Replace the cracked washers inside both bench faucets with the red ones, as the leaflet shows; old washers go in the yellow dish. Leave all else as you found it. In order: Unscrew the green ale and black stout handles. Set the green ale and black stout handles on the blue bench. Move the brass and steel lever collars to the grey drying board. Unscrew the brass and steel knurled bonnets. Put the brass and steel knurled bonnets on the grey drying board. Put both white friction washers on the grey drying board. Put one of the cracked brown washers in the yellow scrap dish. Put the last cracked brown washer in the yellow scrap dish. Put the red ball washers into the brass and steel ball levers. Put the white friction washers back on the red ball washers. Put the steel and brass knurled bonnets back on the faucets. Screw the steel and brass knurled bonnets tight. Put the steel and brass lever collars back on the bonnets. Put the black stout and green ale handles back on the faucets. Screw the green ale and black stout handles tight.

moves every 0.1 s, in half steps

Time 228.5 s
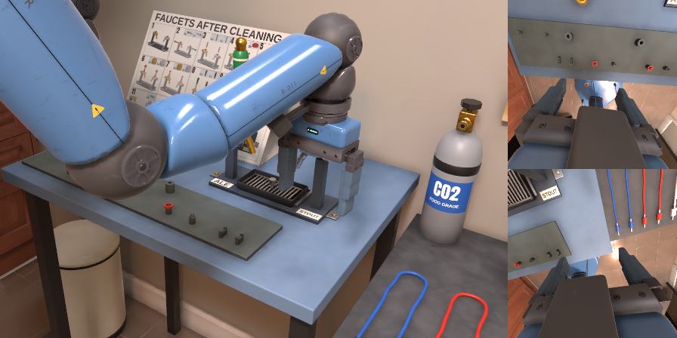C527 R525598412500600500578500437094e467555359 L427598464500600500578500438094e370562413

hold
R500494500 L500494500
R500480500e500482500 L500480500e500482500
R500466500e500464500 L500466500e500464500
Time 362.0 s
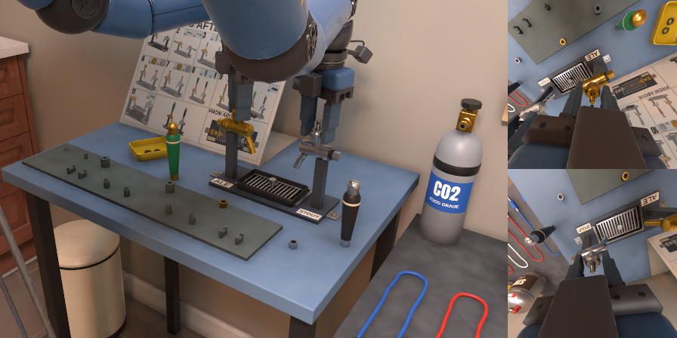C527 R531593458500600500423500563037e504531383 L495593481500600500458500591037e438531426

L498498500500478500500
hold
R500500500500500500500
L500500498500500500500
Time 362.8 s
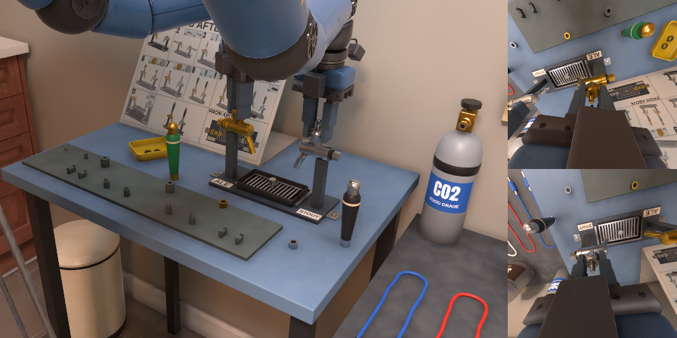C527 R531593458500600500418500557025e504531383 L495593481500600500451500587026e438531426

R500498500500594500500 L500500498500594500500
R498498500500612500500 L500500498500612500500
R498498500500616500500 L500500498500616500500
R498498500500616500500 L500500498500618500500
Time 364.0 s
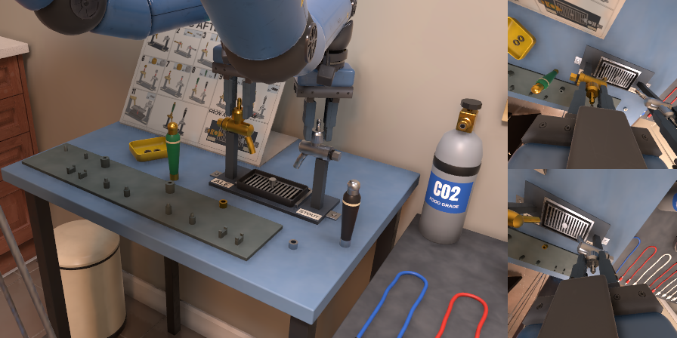C527 R531593458500600500600500496025e504532383 L495593481500600500588500452026e437531425

R500498502500616500500 L500500498500616500500
R500498502500616500500 L500500498500616500500
R500498500500616500500 L500500498500616502500
R500498500500616500500 L500500498500616502500
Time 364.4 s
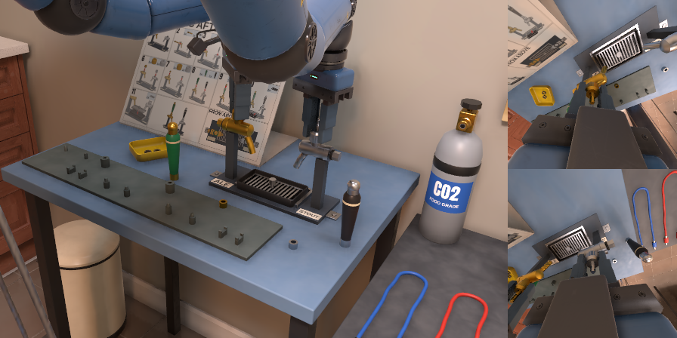C527 R531593458500600500560500420025e504532383 L495593481500600500518500402026e437531425

R500498500500618500500 L500500498500618500500
R500498500500618500500 L500500498500618500500
R500498500500616500500 L500500498500616500500
R500498500500616500500 L500500498500616500500
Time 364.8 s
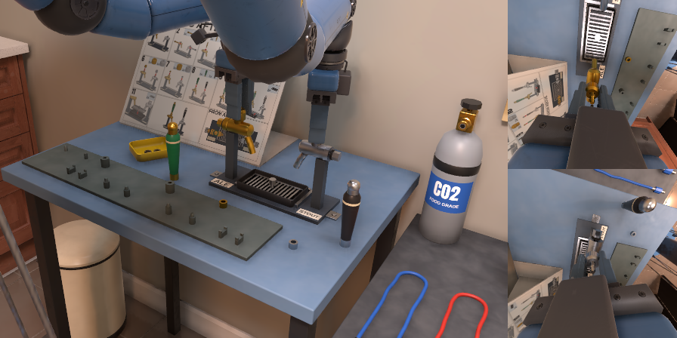C527 R531593458500600500475500403025e504532383 L495593481500600500435500424026e437531425

R500498500500616500500 L500500498500616500500
R500498500500616500500 L500500498500616500500
R500498500500616500500 L500500498500616500500
R500498500500616500500 L500500498500616500500
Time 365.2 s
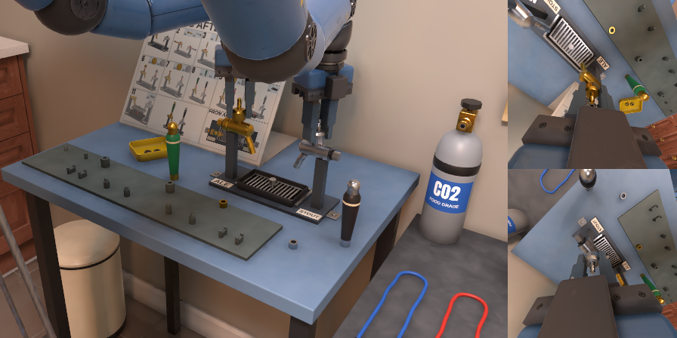C527 R531593458500600500409500459025e504532383 L495593481500600500400500503026e437531425

R500498500500610500511 L500500498500610500511
R500498500500568500500 L500500498500568500500
hold
hold
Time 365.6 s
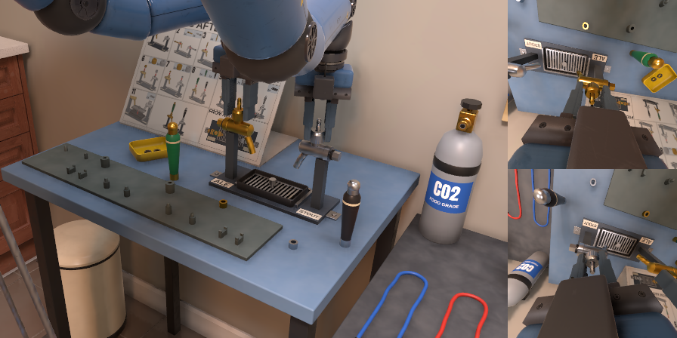C527 R531594458500600500400500510025e504532383 L495593481500600500415500553037e437531425

R500498500500500500500 L500498500500500500500
hold
R500500498500492500500 L500500502500492500500
R500500498500452500500 L500500500500452500500
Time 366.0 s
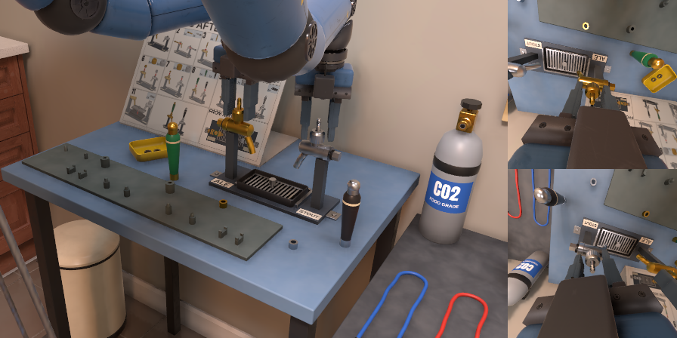C527 R531593459500600500400500508036e504531383 L495593481500600500414500551037e438531425

R500500498500410500500 L500498500500410500500
R498500498500392500500 L500498500500392500500
R498500500500390500500 L500498500500390500500
R500500500500390500500 L498500500500390500500
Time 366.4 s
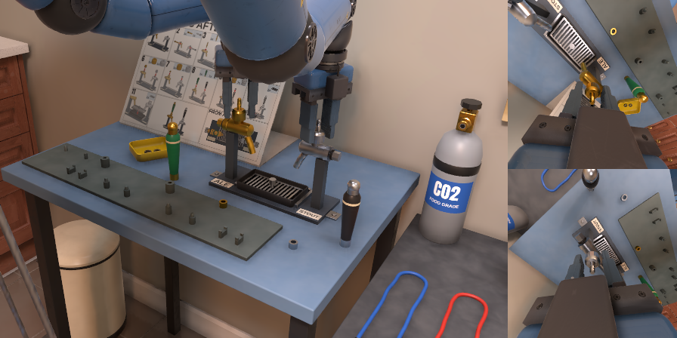C527 R531593458500600500422500437036e504532383 L495593481500600500402500478037e438531426

R500498500500388500500 L498500500500388502500
R500498500500390500500 L500500500500388502500
R500500500500390500500 L502498498500390500500
R500500500500388500500 L500500498500390500500
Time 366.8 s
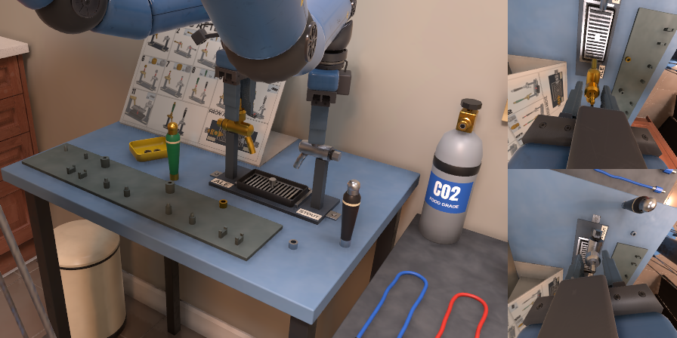C527 R531593459500600500496500400036e504532383 L495593481500600500452500412037e438531426

R500498498500388500500 L498500500500388500500
R500498498500388500500 L498498500502388500500
R500500500500388500500 L500498500500388500500
R498500500500390500500 L500500498500390500500
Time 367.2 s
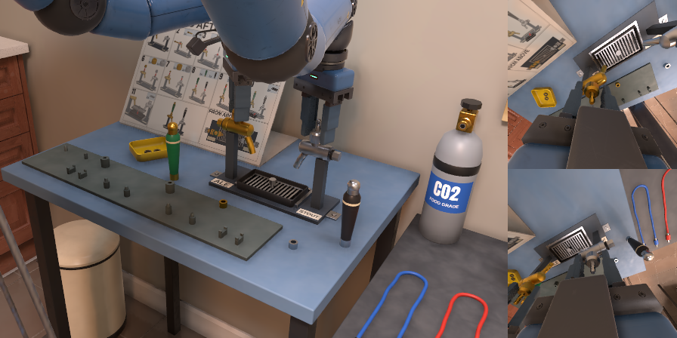C527 R531593458500600500573500431036e504532383 L495593481500600500535500406037e437531425

R500500500500390500500 L500500500500390500500
R500500500500390500500 L500500500500390500500
R500498500500388500500 L500498500500388500500
R498498498500388500500 L500498498500388500500
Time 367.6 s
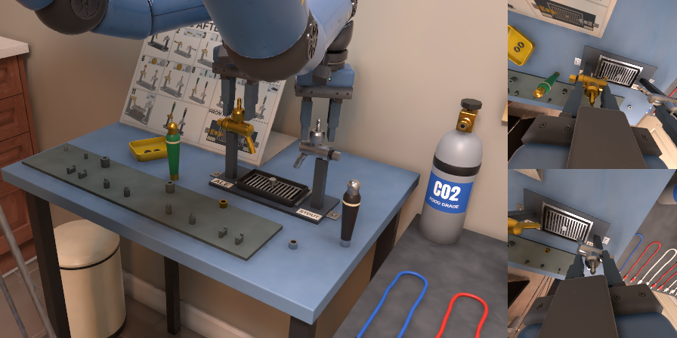C527 R531593459500600500600500509036e504531383 L495593481500600500593500464037e438531425

R498500498500390500500 L500498498500390500500
R500500500500390500500 L500500500500390500500
R500498500500396500464 L500500500500396500464
R500498500500436500500 L500500500500436500500
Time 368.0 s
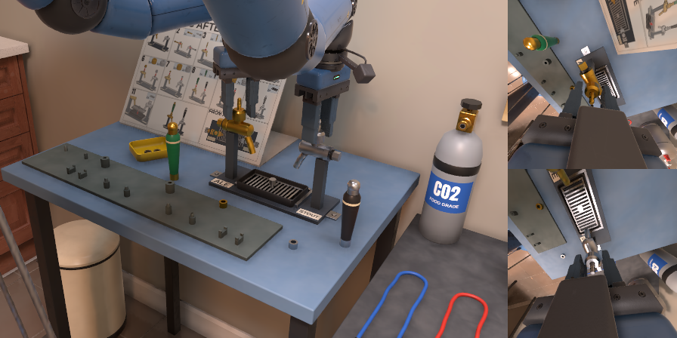C527 R531593459500600500561501580036e504531383 L495593481500600500590500544037e438531426

R500500498500478500500 L500500500500478500500
hold
hold
hold
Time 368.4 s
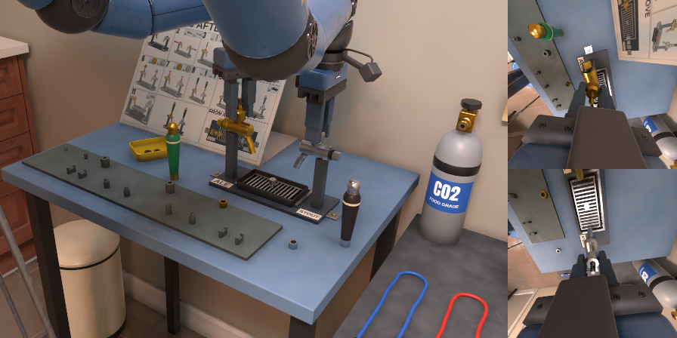C527 R531593458500600500553501585026e504531383 L495593481500600500585500553026e438531426

hold
hold
R500500500500548500500 L500498500500548500500
R500500500500596500500 L500498500500594500500
R500500500500610498500 L500498500500610500500
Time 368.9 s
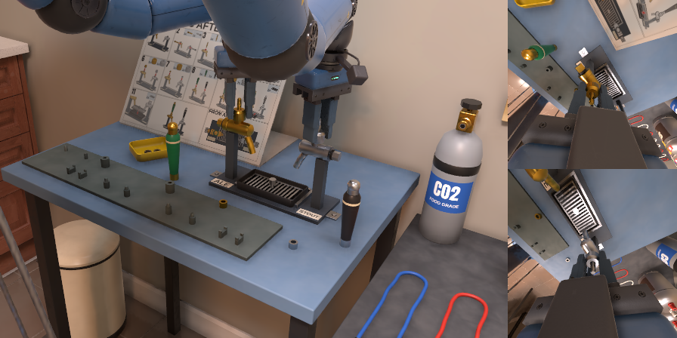C527 R531593458499600500585501553026e504531383 L495593481500600500599500510026e438531426

R500500500500610498500 L500498500500612500500
R500500500500610500500 L500498500500612500500
R500500500500610500500 L500498500500610500500
R500500500500612500500 L500498500500610500500
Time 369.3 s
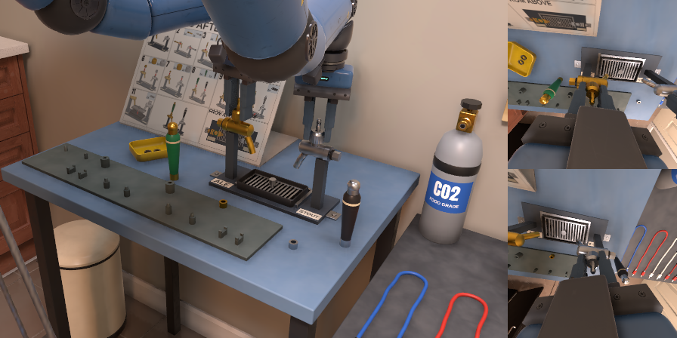C527 R531593458500600500596500471026e504531383 L495593481500600500573500432026e438531425

R500500500500612500500 L500498500500612500500
R500500500500612500500 L500498498498612500500
R500500500500612500500 L502498498498610500500
R500500500500610500500 L502498498500610500500
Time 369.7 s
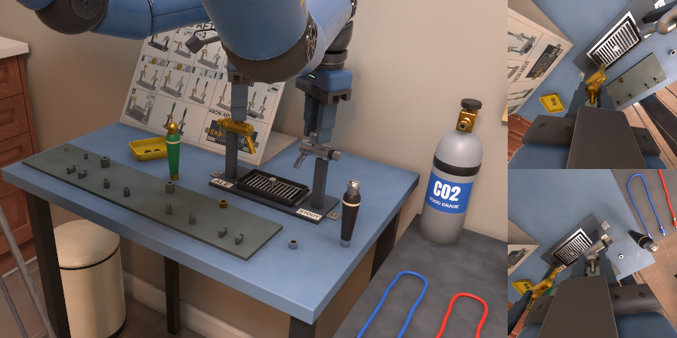C527 R531593458500600500541500409026e504532383 L495594481500600500497500400026e438531425

R500500500498610500500 L502498498500612500500
R500500500498612500500 L502498498498612500500
R498500500500614500500 L500498498498612500500
R498500500500614500500 L500498498500614500500
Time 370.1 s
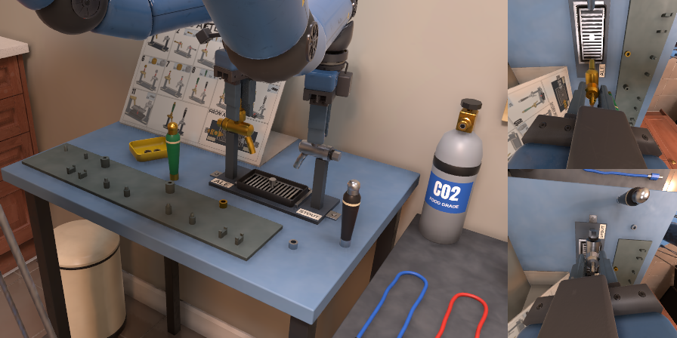C527 R531594458500600500459500409026e504531383 L495593481500600500423500436027e438531425

R498500500500612500500 L498498500500614500500
R500500500500612500500 L498500500498612500500
R500500500500614500500 L500500500498612500500
R500500500498614500500 L500500498500614500500
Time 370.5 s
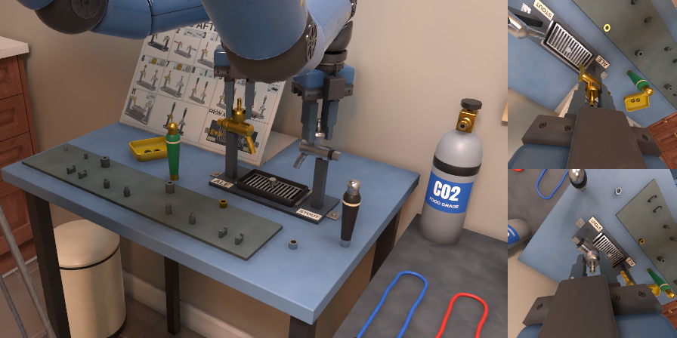C527 R531594459500600500405500470027e504532383 L495593481500600500401500515027e438531426

R500500498498606500500 L500500498500606500500
R500500498500566500500 L500500498500566500500
R500500498500524500500 L500500500500524500500
hold
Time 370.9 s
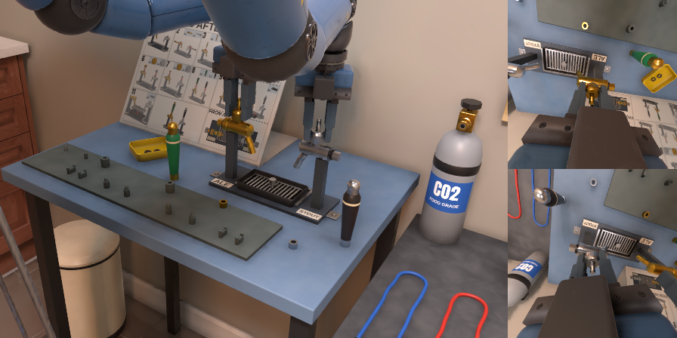C527 R531594458500600500400500509026e504531383 L495593481500600500415500553026e438531425

hold
R500500500500502500514 L500500500500500500515
hold
hold
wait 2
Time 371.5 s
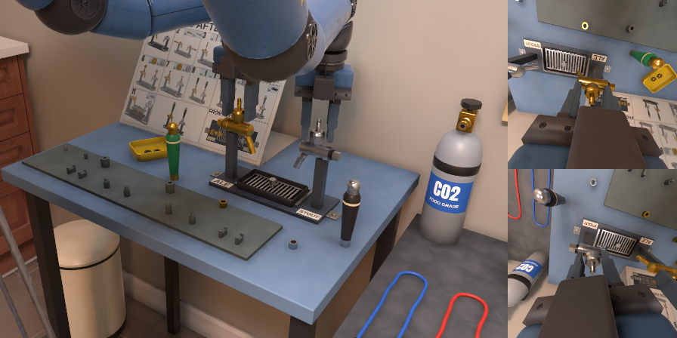C527 R531594458500600500400500510040e504531383 L495594481500600500415500553041e438531425

hold
hold
hold
R498478500 L500476498
R500458500 L500456498500500500488
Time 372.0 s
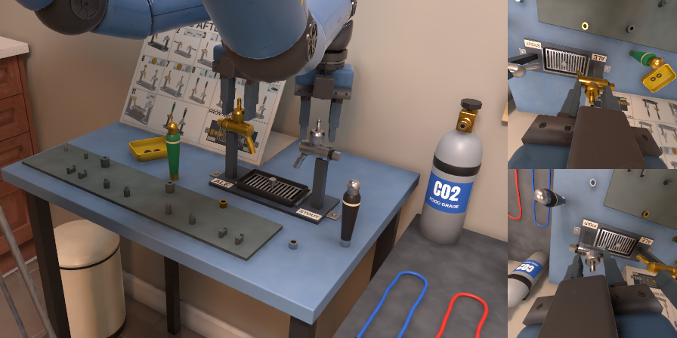C527 R531592459500600500401500510040e504531383 L495592481500600500415500553041e437531425

R500452498 L500448500500496500500
R500452496500496500488 L500450498500490500500
R496452492500478500500 L498454490500464500500
R494458484500456500500 L496462478500438500500
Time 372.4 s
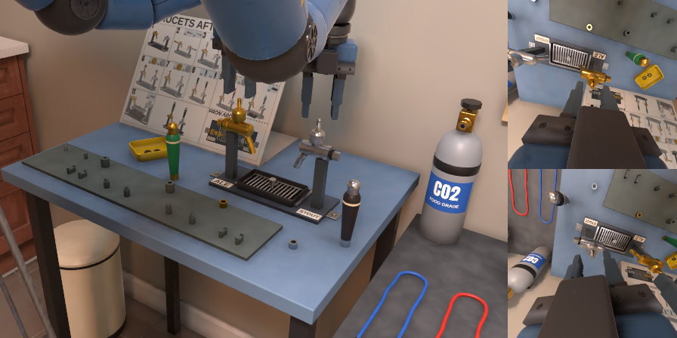C527 R531581458500600500400500503040e504532383 L495581480500600500409500541029e437531425

R490474466500442500500 L492476464500424500500
R484490448500434500500 L490494454500420500500
R480504436500428500500 L490514448500418500500
R480514432500426500500 L490526448500416500500
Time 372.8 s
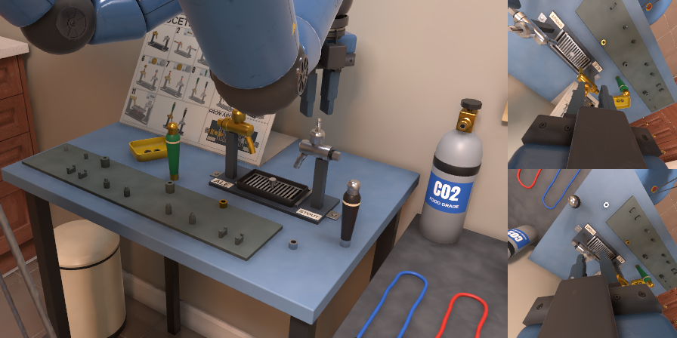C527 R527578448500600501411501455028e501540374 L493579471501600501402501482029e434537419

R480522434502426498500 L492534454498416502500
R480530438502426498500 L492538462498418500500
R482542446498426500500 L492542466500418500500
R486554454496424500500 L494546466500416500500
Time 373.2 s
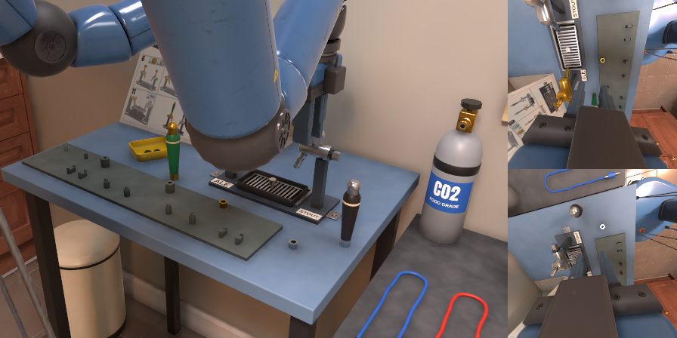C527 R523585434500600502449502414028e496548361 L491587462500600500431500427029e430543412

R490560466496424500500 L494550472500416500500
R494562476498424500500 L494552476500416500500
R496562482498424500500 L496554480500416500500
R496562486500424500500 L498556484500418500500
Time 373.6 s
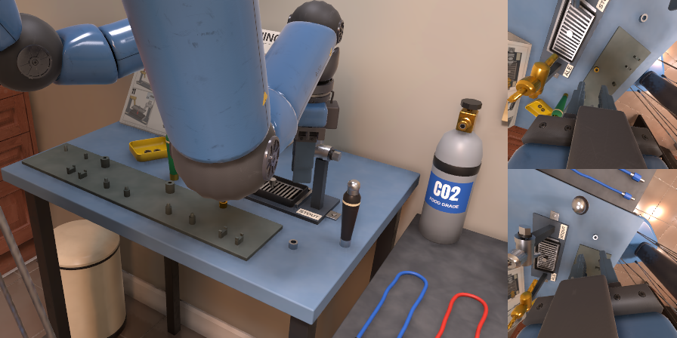C527 R521599428500600500505500400028e494552354 L490599456500600500489500401029e427546408

R496564492500424500500 L498556488500418500500
R498566494500424500500 L498558490500416500500
R498568494500426500500 L498558494500416500500
R498564496500432500500 L498556496500420498500
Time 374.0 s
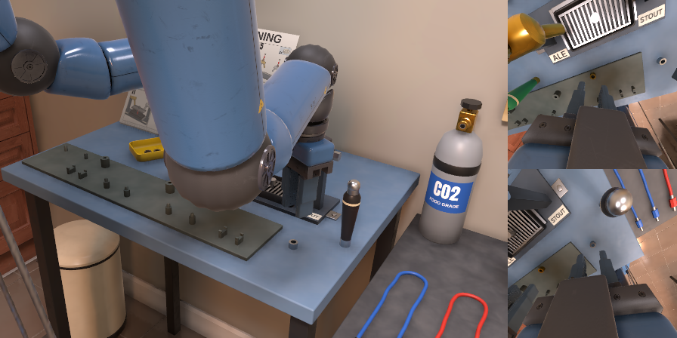C527 R521614426500600500559500419028e493552352 L489612454499600500550500414029e426547407

R498550498500446500500 L500548496502432498500
R500536500502460500500 L500538498500446500500
R500524500502474500500 L500524500500464500500
R500516498500484500500 L500514500500480500500
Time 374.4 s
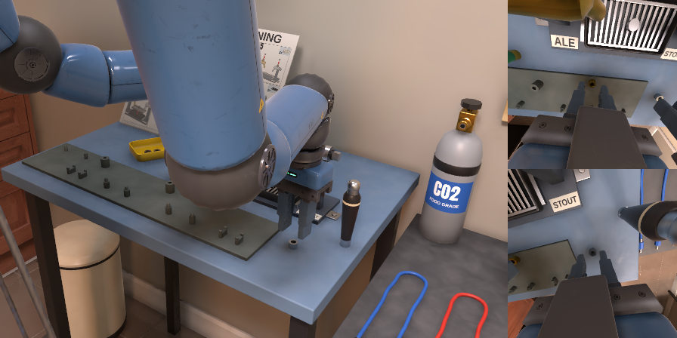C527 R521623426500600500582500443028e493552352 L489621454500600500581500442029e427546407

R500508500500490500500 L500508498500488500500
R500504500500494500500 L500504500500492500500
hold
hold
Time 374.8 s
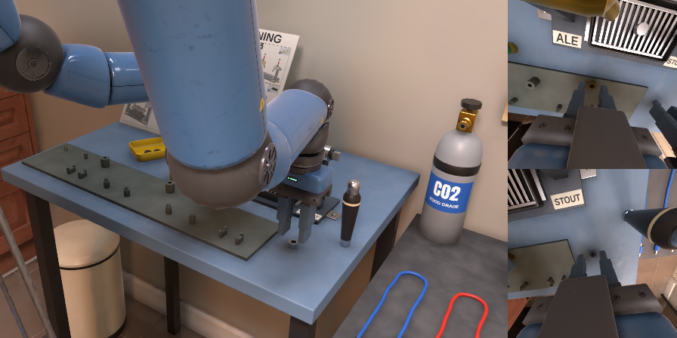C527 R521624426500600500585500447028e493552352 L489622454500600500585500447029e427546407

hold
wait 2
R498510498 L500510500
R498522498 L500522498
R500524500 L498524498
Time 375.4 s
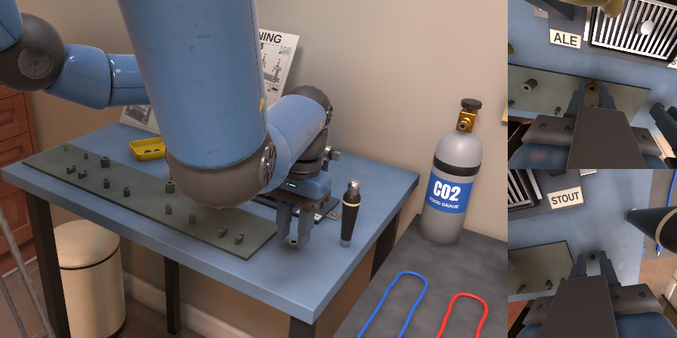C527 R520627426500600500585500447028e493552352 L489626454499600500585500447029e428546408

R500520500 L500520500
R500512500
L500502500
hold
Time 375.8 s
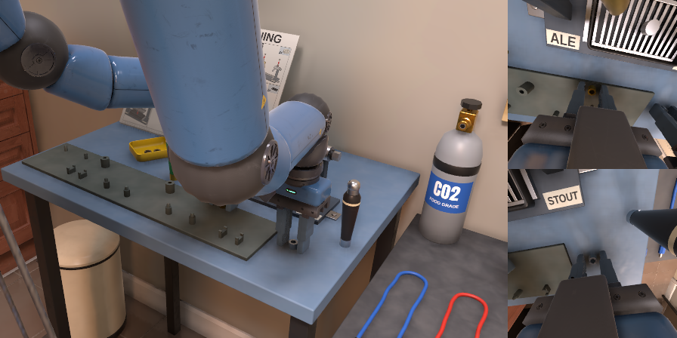C527 R521630426500600500585500447028e494552353 L489628454500600500585500447029e428545408

R500498500500500500472 L500500500500500498472
hold
hold
hold
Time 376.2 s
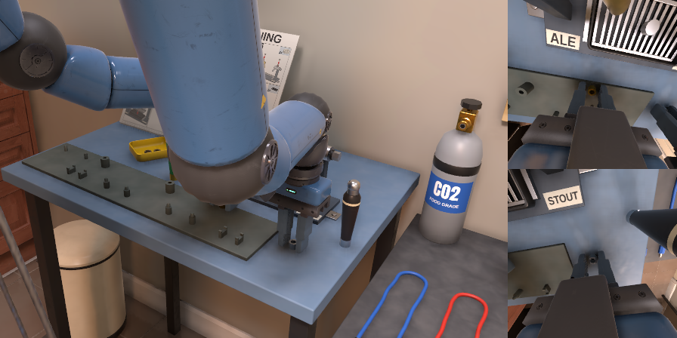C527 R521630426500600500585500447016e494552353 L489628454500600500585499447019e428545408

hold
hold
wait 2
R500480500 L500480500
R500456502 L500458500
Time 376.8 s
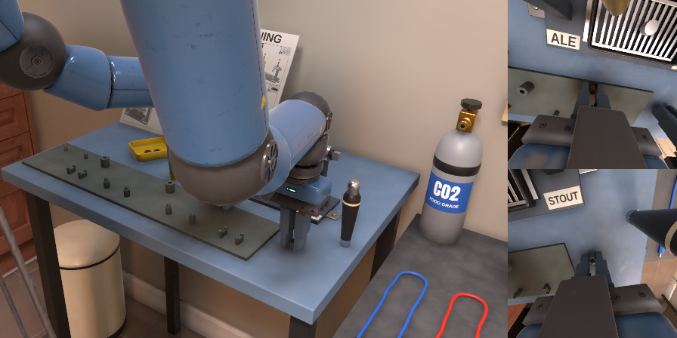C527 R521628426500600500585500447015e493552353 L489626454501600500585499447015e427546408

R504434512 L500436504
R508420524 L500422512
R512414538 L504414522500500502500
R514418546 L506414532
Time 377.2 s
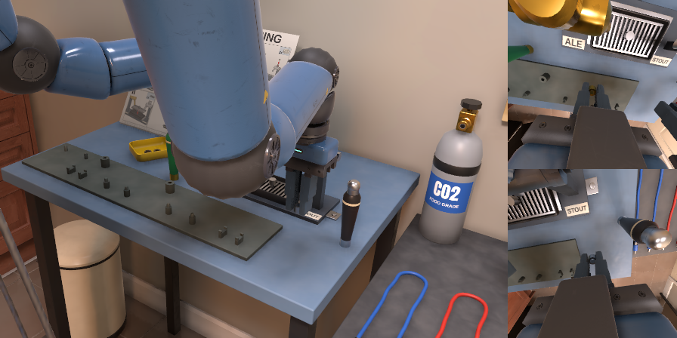C527 R522611431500600500585500447015e495551356 L490610456500600500585500447015e427546408

R516422552 L508418542
R516422556 L510422548
R518422558 L510426554
R518424558 L510428556
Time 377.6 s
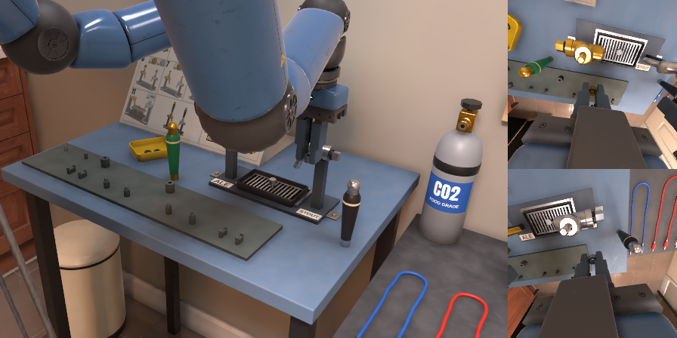C527 R526594443500600500585500447015e499544369 L492592467500600500585500447015e431541415

R516428556 L510432554
R516434554 L510440550
R514450542 L508456538
R510466530 L506470528
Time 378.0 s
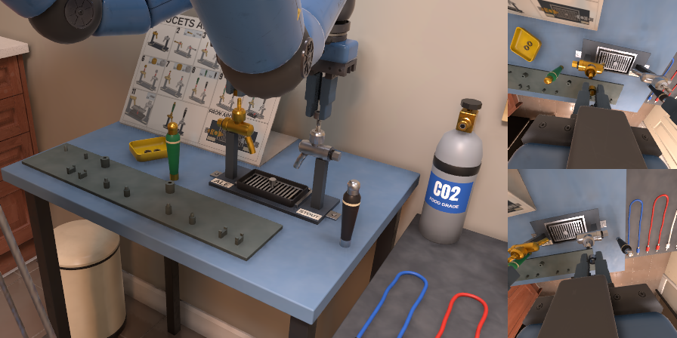C527 R530580455500600500585500447015e503534381 L494579478500600500585500447015e437533423

R506478520 L504482518
R502486512 L502490510
R500494506 L500496506
R502500504 L500500504
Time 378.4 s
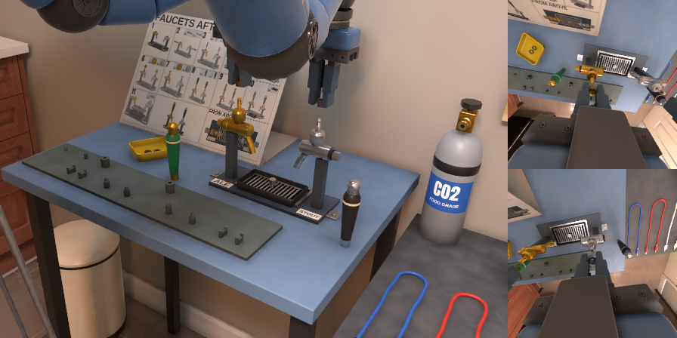C527 R531577458500600500585500447015e504531384 L495577481500600500585500447015e438530426

hold
R500500500
hold
hold
hold
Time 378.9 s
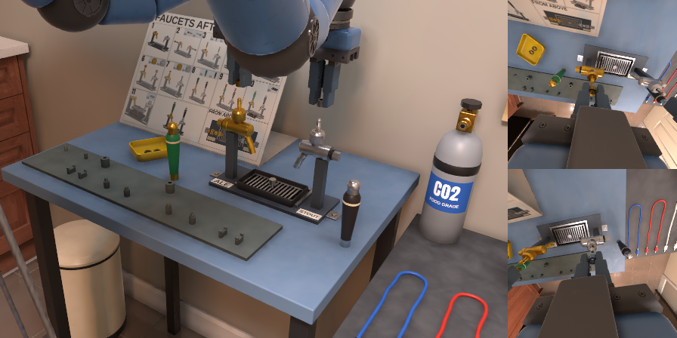C527 R531577458500600500585500447015e504530384 L495577481500600500585500447015e438530426

R500514498 L500514500
R500530500 L500528500
R500530500 L500530500
R500524500 L500524500
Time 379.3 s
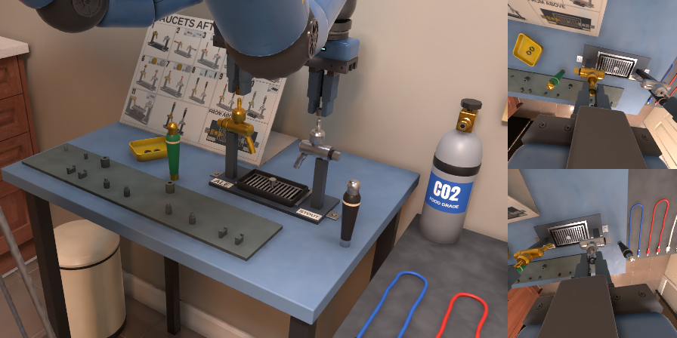C527 R531582458500600500585500447015e504531384 L495582481500600500585500447015e438530426

R500524500 L500524500
R498526498 L500526498
R500524500 L498524498
R500520500 L498520500
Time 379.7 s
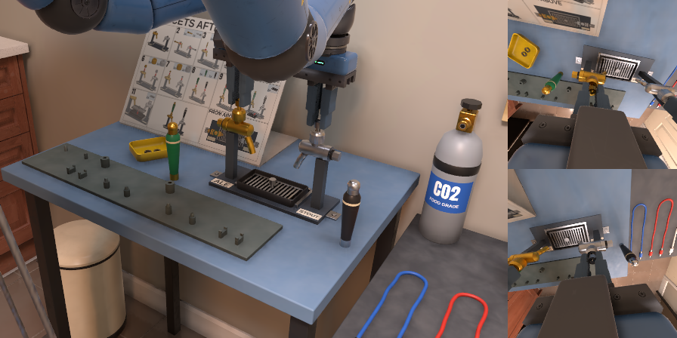C527 R531588458500600500585500447015e504531383 L495587481500600500585500447015e438531425

L500512500
hold
hold
R500500500500500500514 L500498500500500500514
hold
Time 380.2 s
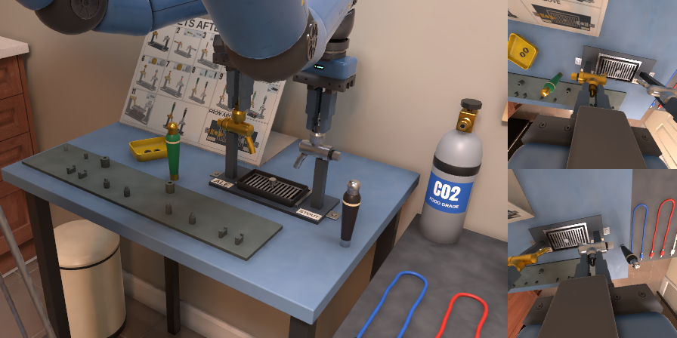C527 R531589458500600500585500447015e504531383 L495589481500600500585500447015e438531426

hold
hold
hold
hold
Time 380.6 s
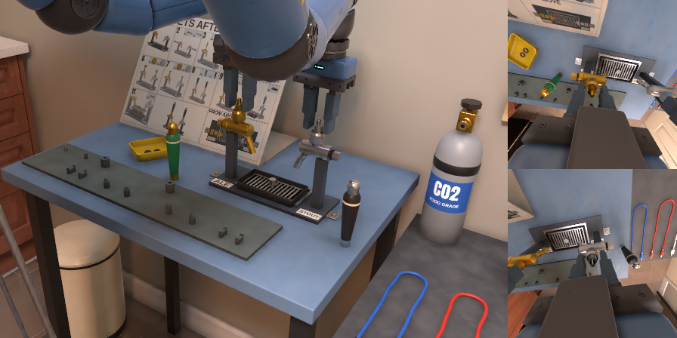C527 R531589458500600500585500447029e504531383 L495589481500600500585500447029e438531426

R498480498 L500480498
R500462498500500500517 L498462498500500500517
R502462492 L490458500
R508472480 L476466500
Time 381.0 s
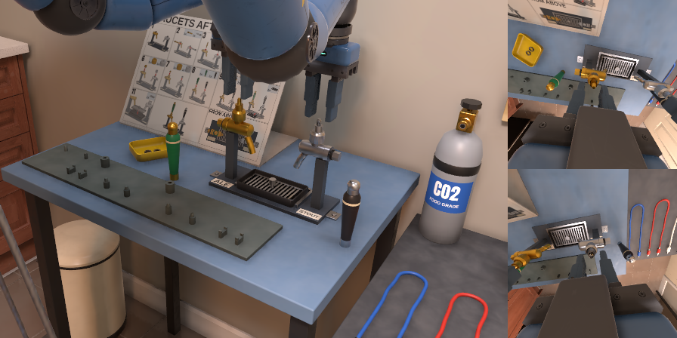C527 R531582457500600500585500447030e504532383 L493582481500600500585500447031e437531426

R518482454 L450482502
R530492432 L424498502
R534508418 L410512502500500500500
R534522416 L408522502
